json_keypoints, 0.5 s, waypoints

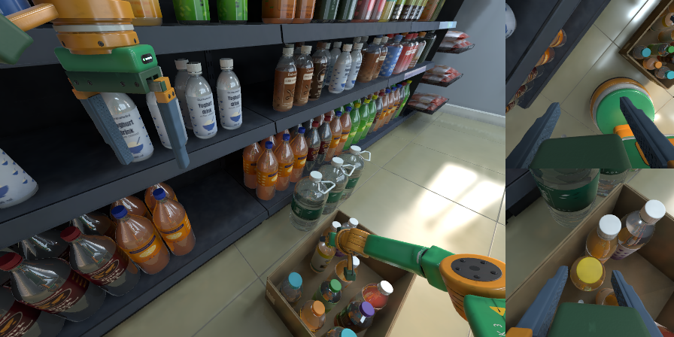R 501 -236 244, 49 -7 -87, -13 -99 0, 58. L 336 182 701, 0 0 -100, 0 -100 0, 80. Camera 137 10 859, 77 9 -64, 11 -99 0
{"right": {"points": [442.3, -228.1, 347.7, 506.4, -197.4, 243.4, 496.4, -274.8, 243.7]}, "left": {"points": [336.5, 182.0, 820.7, 336.5, 131.9, 700.8, 336.5, 231.9, 700.7]}}

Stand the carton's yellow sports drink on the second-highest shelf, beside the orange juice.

{"right": {"points": [456.1, -230.2, 326.4, 521.5, -199.1, 223.1, 511.6, -276.4, 223.0]}, "left": {"points": [336.3, 181.8, 820.7, 336.3, 131.7, 700.7, 336.3, 231.7, 700.6]}}
